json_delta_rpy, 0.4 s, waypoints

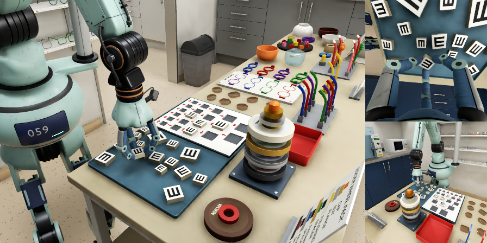R 371 164 54, 0 0 -100, 100 -7 0, 26, tips 0 -19 146, 20 11 146, -19 10 146. Base. Camera 905 -59 485, -70 48 -52, 57 82 -2

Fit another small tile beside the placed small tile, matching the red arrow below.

{"arm": {"position": {"x": -24.1, "y": 55.8, "z": 4.4}, "rotation": {"roll": -0.1, "pitch": -0.1, "yaw": 32.4}, "grip": 0.08, "thumb": {"thumb_x": 0.0, "thumb_y": 3.3, "thumb_z": -1.2}, "index": {"index_x": -9.6, "index_y": -4.2, "index_z": -3.9}, "middle": {"middle_x": 7.9, "middle_y": -0.2, "middle_z": -3.0}}, "base": {"forward": -0.1, "left": -0.2, "turn_left": 0.0}}
